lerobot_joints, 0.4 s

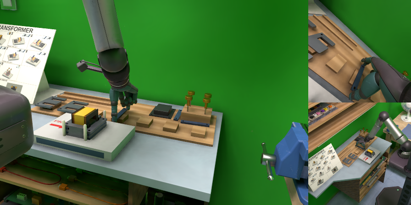R joints 3 55 -1 101 -34 -15 23, 600 3 30, 0 0 -100, 99 15 0, 96, tips 15 -3 125, 23 119 118, 4 113 124, -10 40 66, -21 39 60. Torso joints 821. Base. Camera -103 -341 361, 89 29 -34, 33 -94 6
{"j1.pos": 3.1, "j2.pos": 55.0, "j3.pos": -1.1, "j4.pos": 101.0, "j5.pos": -33.6, "j6.pos": -15.1, "j7.pos": 23.2, "grip.pos": 100, "thumb_x.pos": 15.1, "thumb_y.pos": -3.4, "thumb_z.pos": 124.5, "index_x.pos": 22.8, "index_y.pos": 118.8, "index_z.pos": 118.2, "middle_x.pos": 3.7, "middle_y.pos": 113.4, "middle_z.pos": 124.4, "ring_x.pos": -9.8, "ring_y.pos": 40.4, "ring_z.pos": 65.9, "little_x.pos": -21.4, "little_y.pos": 39.4, "little_z.pos": 59.7, "t1.pos": 821.5, "forward.pos": 0.0, "left.pos": 0.0, "turn_left.pos": 0.0}

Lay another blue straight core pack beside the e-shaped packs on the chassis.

{"j1.pos": 3.1, "j2.pos": 55.0, "j3.pos": -1.1, "j4.pos": 101.0, "j5.pos": -33.6, "j6.pos": -15.1, "j7.pos": 23.2, "grip.pos": 84, "thumb_x.pos": 13.0, "thumb_y.pos": 14.5, "thumb_z.pos": 124.8, "index_x.pos": 22.9, "index_y.pos": 118.9, "index_z.pos": 117.8, "middle_x.pos": 4.1, "middle_y.pos": 95.7, "middle_z.pos": 127.1, "ring_x.pos": -9.8, "ring_y.pos": 39.8, "ring_z.pos": 65.5, "little_x.pos": -21.3, "little_y.pos": 39.4, "little_z.pos": 59.8, "t1.pos": 821.5, "forward.pos": 0.2, "left.pos": 0.0, "turn_left.pos": 0.0}
